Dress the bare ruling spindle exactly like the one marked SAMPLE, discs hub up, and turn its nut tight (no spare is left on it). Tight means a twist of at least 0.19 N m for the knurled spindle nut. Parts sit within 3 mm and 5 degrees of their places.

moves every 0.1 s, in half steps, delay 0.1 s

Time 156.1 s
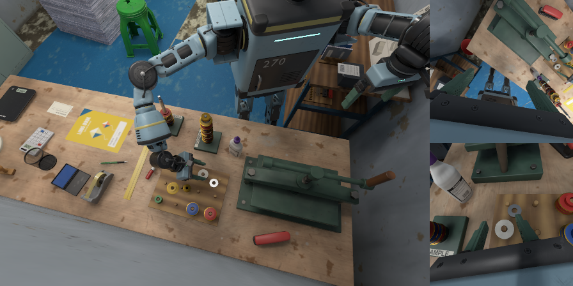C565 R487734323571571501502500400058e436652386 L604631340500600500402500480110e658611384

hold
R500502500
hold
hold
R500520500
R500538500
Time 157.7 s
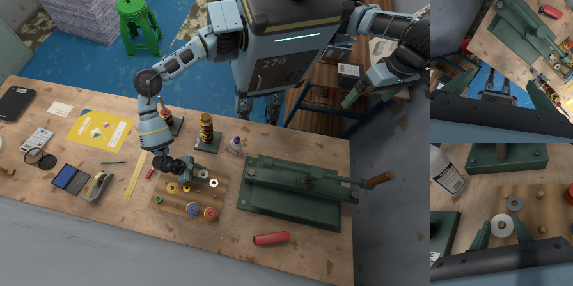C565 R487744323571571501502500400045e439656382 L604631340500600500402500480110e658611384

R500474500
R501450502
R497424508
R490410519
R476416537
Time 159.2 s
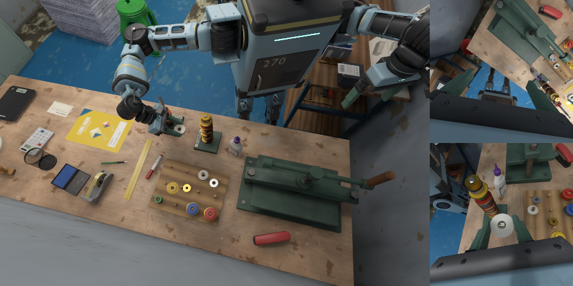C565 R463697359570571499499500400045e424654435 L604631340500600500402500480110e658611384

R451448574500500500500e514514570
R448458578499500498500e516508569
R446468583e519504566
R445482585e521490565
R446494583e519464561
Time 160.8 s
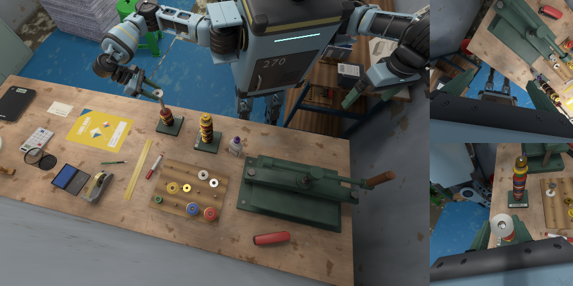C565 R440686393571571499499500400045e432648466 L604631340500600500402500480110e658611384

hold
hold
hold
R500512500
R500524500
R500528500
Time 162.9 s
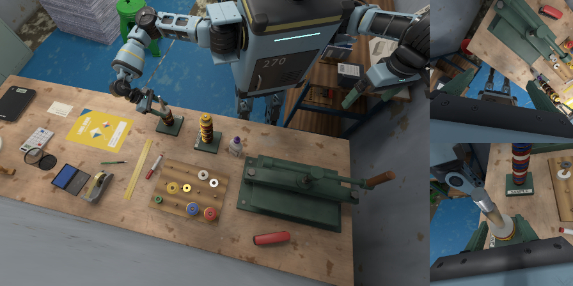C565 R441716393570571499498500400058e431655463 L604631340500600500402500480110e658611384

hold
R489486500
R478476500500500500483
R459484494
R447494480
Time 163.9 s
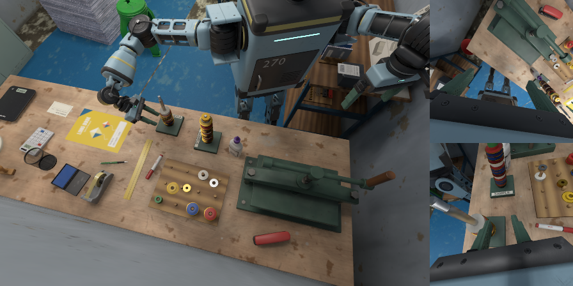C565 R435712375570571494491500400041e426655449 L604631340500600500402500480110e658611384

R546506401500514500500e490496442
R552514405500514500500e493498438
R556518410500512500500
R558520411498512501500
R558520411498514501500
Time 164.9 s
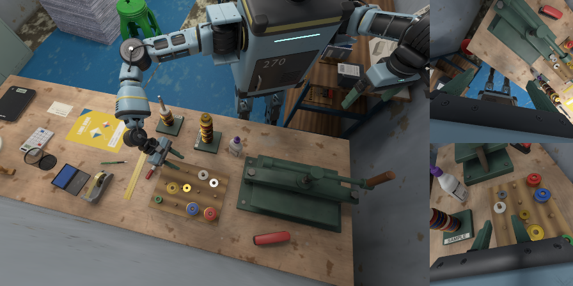C565 R465720325567571478469500405041e425651411 L604631340500600500402500480110e658611384

R559522413500512500500
R556522412500512500500
R556524412500514500500
R558524411498514501500
R558522411498512501500e555508421
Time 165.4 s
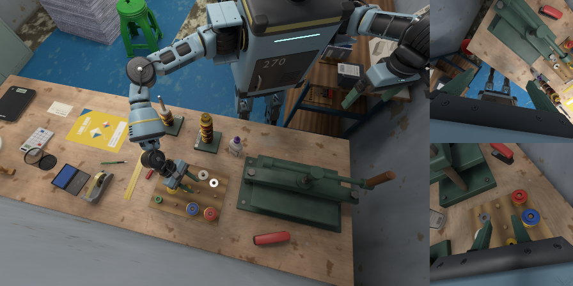C565 R481727302565571471458501409041e434650388 L604631340500600500402500480110e658611384

R557522414500512500500
R555520415500512500500
R546522431500510500500
R532514449498508501500
R515506473
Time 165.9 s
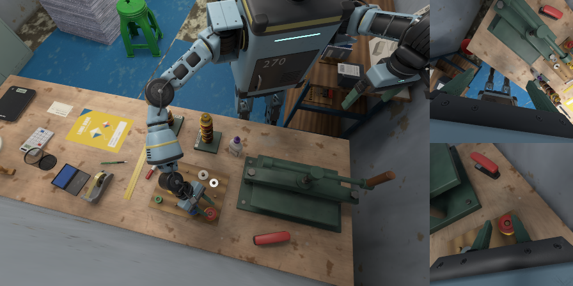C565 R496732280561571465449501414041e452655367 L604631340500600500402500480110e658611384

hold
hold
hold
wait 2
R501502502
R499506503
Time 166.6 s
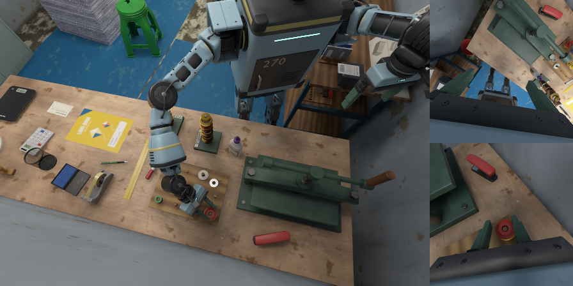C565 R496732279561571464449500414041e453656366 L604631340500600500402500480110e658611384

hold
hold
hold
R501518497
R502536495
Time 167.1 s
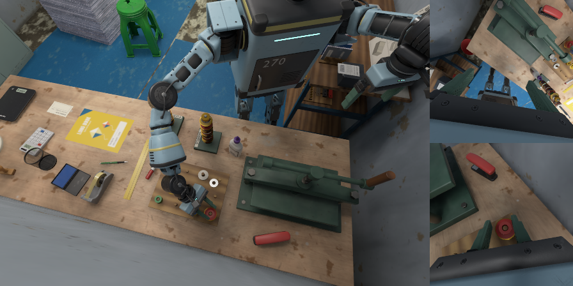C565 R496733279561570464449500414041e454657366 L604631340500600500402500480110e658611384

R502542495
R499536496
R499522498
R500508500501502502500
hold
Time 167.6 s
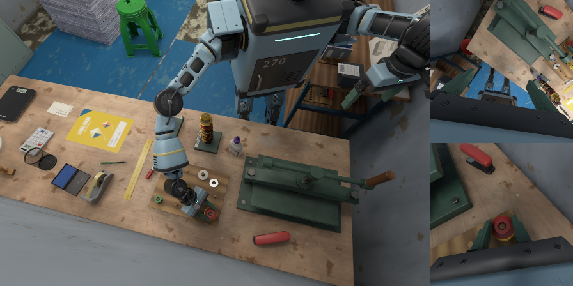C565 R496742278561570464449500414041e457662364 L604631340500600500402500480110e658611384

R498500501500500500480
hold
R500500500
hold
R502496499
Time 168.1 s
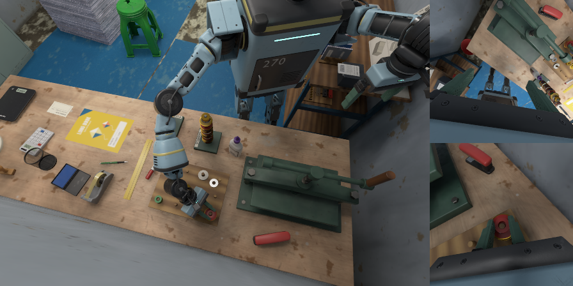C565 R496742278561571464448500414029e457662364 L604631340500600500402500480110e658611384

R502472499500500500492
R501442502
R495418515500498500500e465438520
R486414535500494500500e453434535
R472426562500490500500e440446555
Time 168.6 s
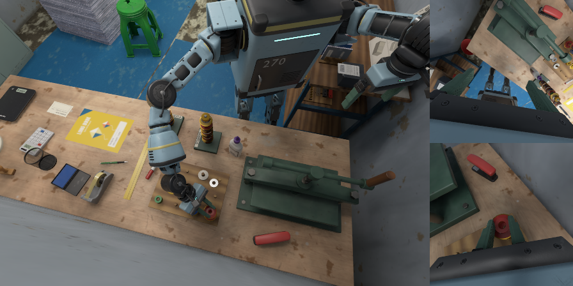C565 R496729280561571464449500414029e452654367 L604631340500600500402500480110e658611384

R460448586502486499500e431470576
R454458597501484497500e430488587
R454458597501484497500
R456456598500484500500
R456456598500484500500
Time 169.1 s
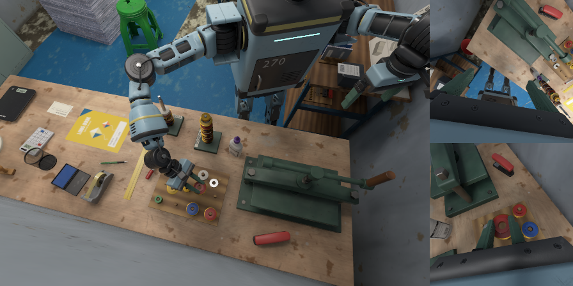C565 R484715303565571472460500408029e435646387 L603631340500600500402500480110e658611384

R456458598502482499500
R454458599502482499500
R454458597502484499500
R454458599502484499500
R452456600500484500500e491530587
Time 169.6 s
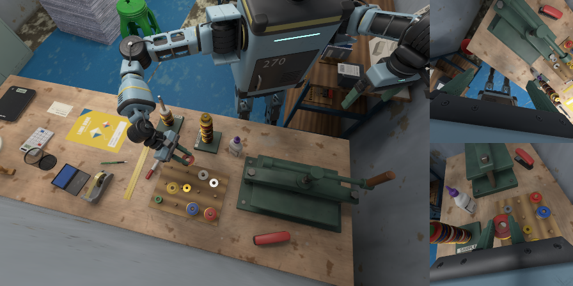C565 R472703329568571481474500404029e425650413 L604631340500600500402500480110e658611384

R452458598500482500500e497532587
R454458597500482500500e502530578
R454458599502484499500
R452458600502484499500
R451462600502482499500e511514567
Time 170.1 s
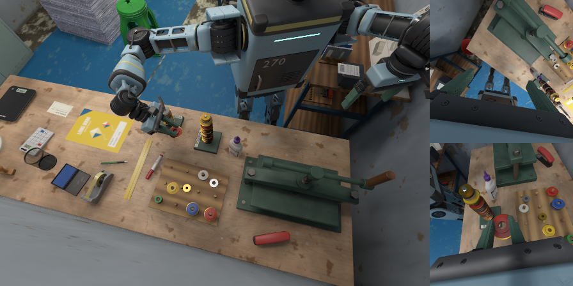C565 R460692355570571491487499401029e424658436 L604631340500600500402500480110e658611384

R451468602500484500500e514516563
R451476602500488500500e516500569
R450488605503492501500e519474576
R451496600e520450580
R458500585500498500500e519440568
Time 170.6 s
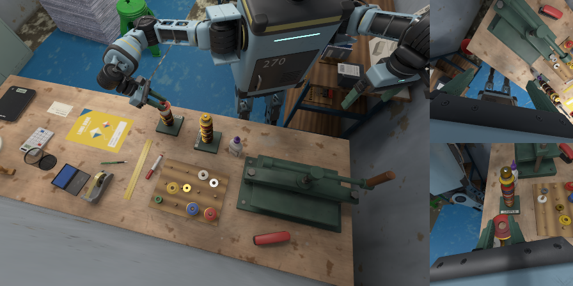C565 R447686382570571498498500400029e428658455 L604631340500600500402500480110e658611384

R466502562e516444547
R481504533e510466522
hold
hold
hold
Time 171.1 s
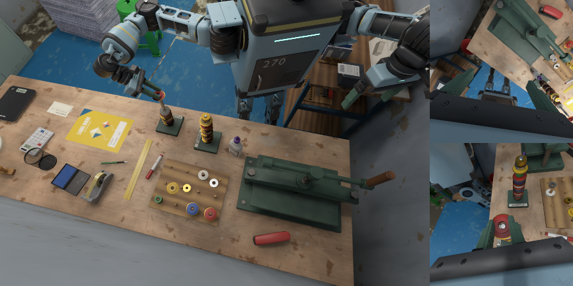C565 R441686393571571499498500400029e432648466 L604631340500600500402500480110e658611384

hold
hold
R502498499
R501496497
R500496500
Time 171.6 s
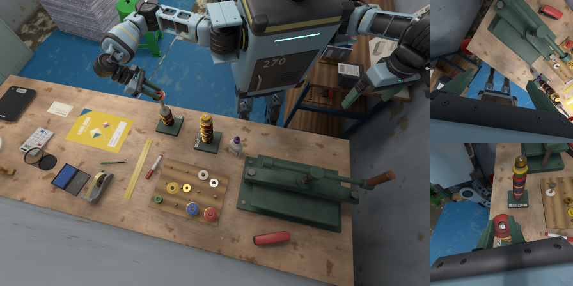C565 R441686393571571499498500400029e432648466 L604631340500600500402500480110e658611384

R500498500
hold
hold
R500512500
R500526500
R498532501
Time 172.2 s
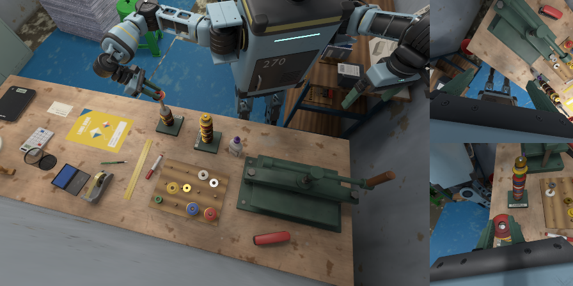C565 R441687393571571499498500400029e432648466 L604631340500600500402500480110e658611384

R498532501
R498534501
R500538500
R500558500
R500580500
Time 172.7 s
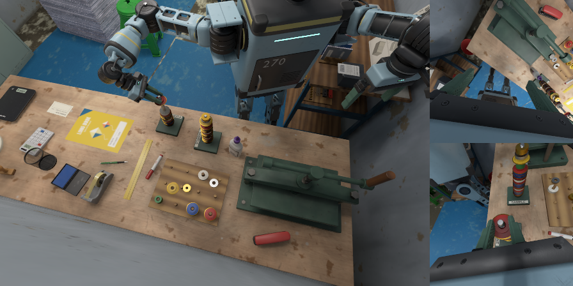C565 R441696393571571499498500400029e432650465 L604631340500600500402500480110e658611384

R500580500e496524491
R499564498501500502515e497522493
R500536500501500502514
hold
hold
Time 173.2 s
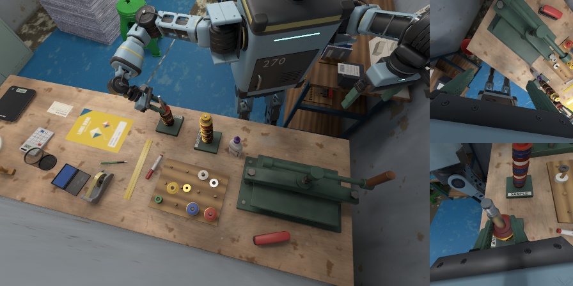C565 R441713393571571499499500400042e431654463 L603631340500600500402500480110e658611384

hold
R500500500
hold
hold
R489488500
R474476499500500500519
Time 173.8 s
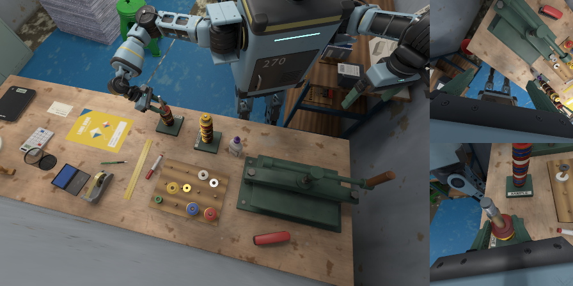C565 R440712393570571499498500400043e431654463 L604631340500600500402500480110e658611384

R455486487500502500500
R445504469500504500500
R464514434500508500500
R493518404500514500500e480514431
R515520389500516500500
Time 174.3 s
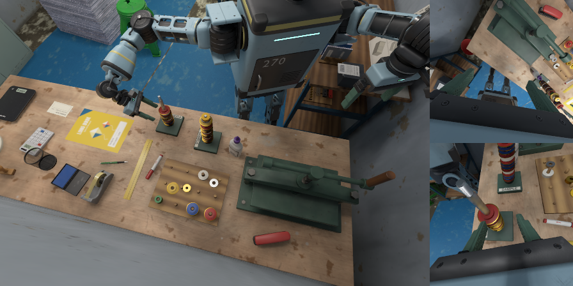C565 R431712383571571496494500400062e427654454 L603631341500600500402500480110e658611384

R528520389500516500500
R538520391500518500500
R543522394498518501500
R548522396498518501500e496500433
R551520397500518500500e499498430
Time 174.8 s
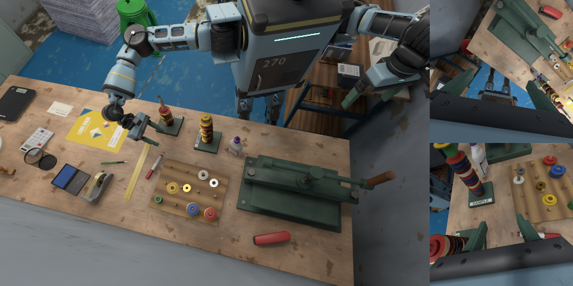C565 R441718351569571484477500403062e424654431 L604631340500600500402500480110e658611384

R552518396500518500500
R552518396498518501500
R553522398499516503500
R553522398500516500500
R553522398500518500500
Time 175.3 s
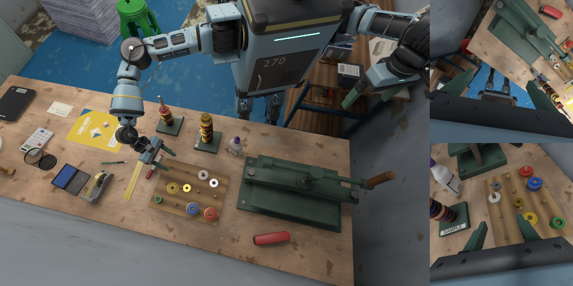C565 R454723327566571475464500407062e425651413 L604631340500600500402500480110e658611384

R551522399500518500500e531496413
R553520398498518501500e535506414
R554522400500516500500
R552518396498518501500
R550520402498518501500
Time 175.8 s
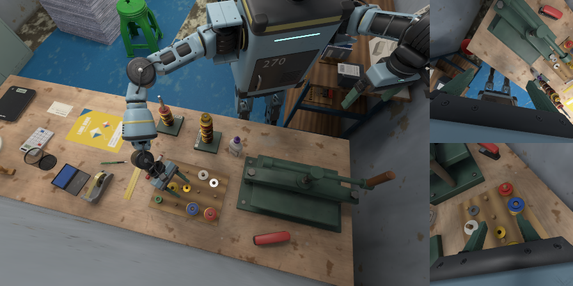C565 R468729300562571466451501413062e434650388 L604631340500600500402500480110e658611384

R541518418500514500500
R531514441500510500500
R518506468
hold
hold
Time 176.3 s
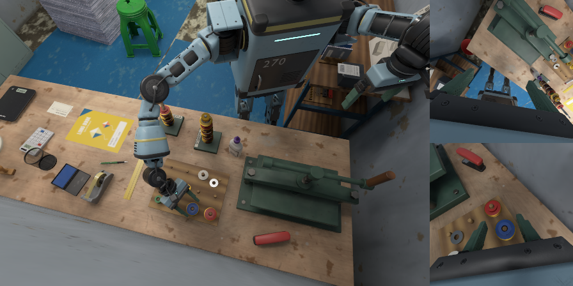C565 R477732284558571460443500418062e446655373 L604631340500600500402500480110e658611384

R500500500
hold
R502504499
R500516500
R500532500
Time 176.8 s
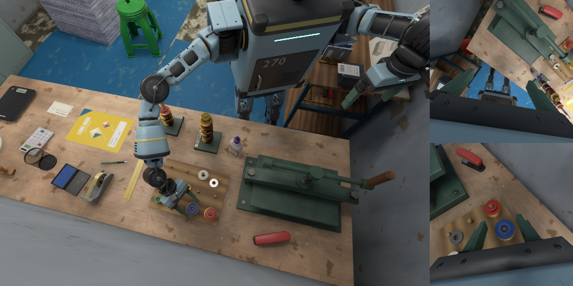C565 R477733283558571460443500418062e446655373 L604631340500600500402500480110e658611384

R500546500
R500550500
R501546497
R499536498
R500520500
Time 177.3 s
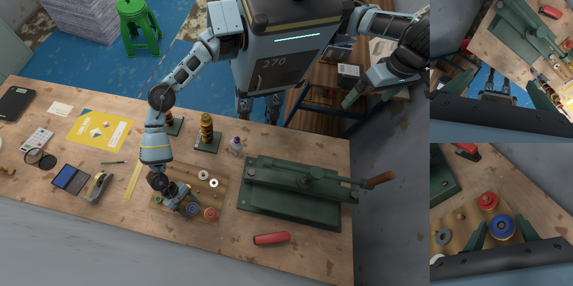C565 R477745283558571460443500418062e450663370 L604631340500600500402500480110e658611384

hold
hold
R500500500500502500478
hold
hold
hold
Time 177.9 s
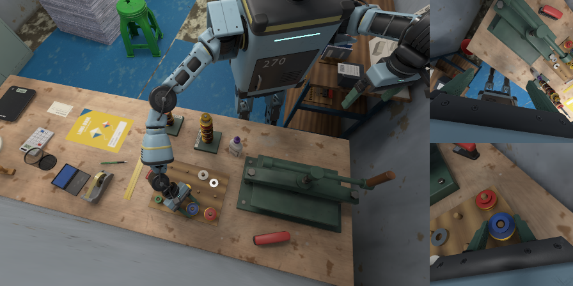C565 R477746283558570459442500418048e451664370 L604631340500600500402500480110e658611384

hold
R500500500500500500491
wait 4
R499504503
hold
hold
R501480502
R500452504e479456508
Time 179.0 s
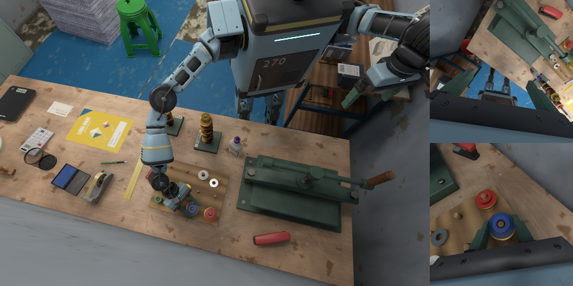C565 R477746283558570459442500419047e451664370 L604631340500600500402500480110e658611384

R497420508500498500500
R493408522500496500500
R486420553500490500500
R478440577500484500500
R472452590502482499500
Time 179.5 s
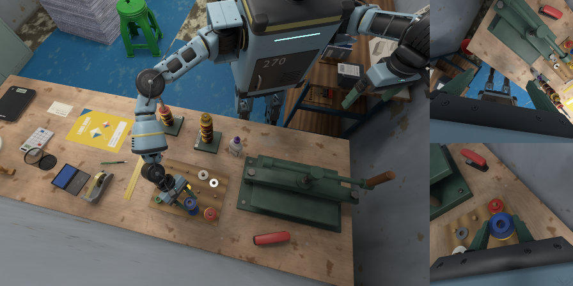C565 R475728289559571461445500417047e441651378 L604631340500600500402500480110e658611384

R472454594502482499500
R472454594501480497500
R472454594499480498500
R470454595500480500500
R470454595502480499500
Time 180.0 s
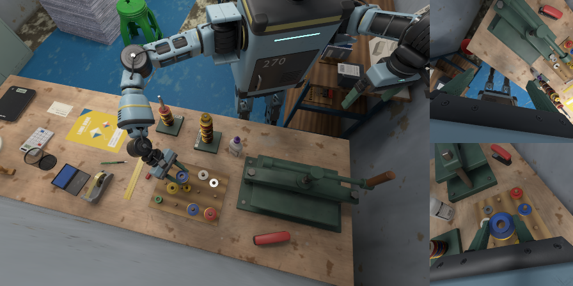C565 R467715314565571471459499409047e428648402 L604631340500600500402500480110e658611384

R470454595502480499500
R470454595500480500500
R469452593500480500500
R470452595502482499500
R470454595502482499500e502516572
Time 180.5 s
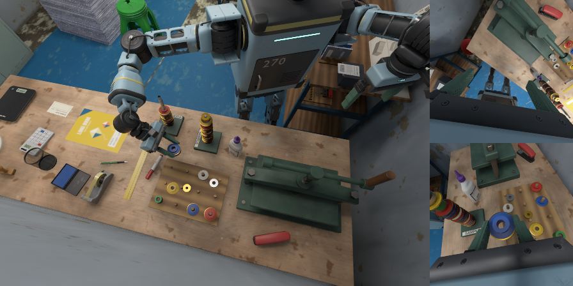C565 R459702339568571482476499403047e424653425 L604631340500600500402500480110e658611384

R469454593500480500500e505518564
R468454596500480500500e508516559
R467460598502480499500e510510560
R467468598502484499500e513510561
R466478601502486499500e516502569
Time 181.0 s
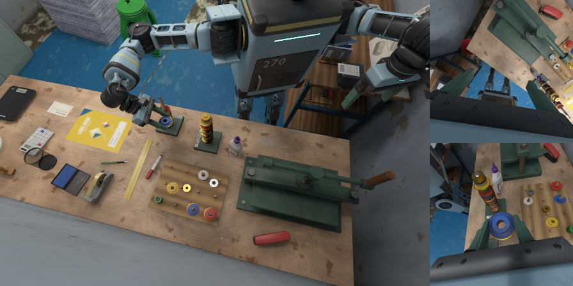C565 R451691364570571494492499400047e425657444 L604631340500600500402500480110e658611384

R465486603e519480576
R465494599e522454579
R473500581500498500500e522450562
R479502557e517458545
R488502530e509476522
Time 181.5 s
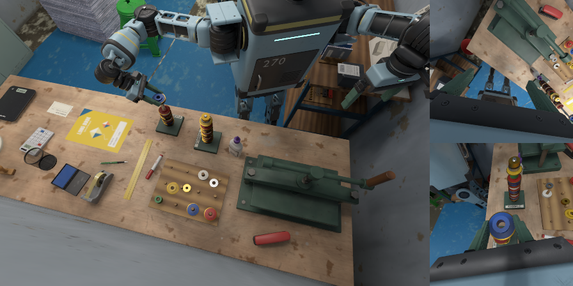C565 R442688389570571498498500400047e431651463 L604631341500600500402500480110e658611384

hold
hold
hold
hold
hold
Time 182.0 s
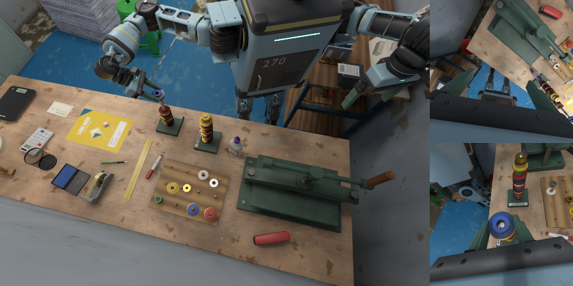C565 R441688393571571499498500400047e432648466 L604631340500600500402500480110e658611384

R500498500
R499494498
hold
hold
R500502500
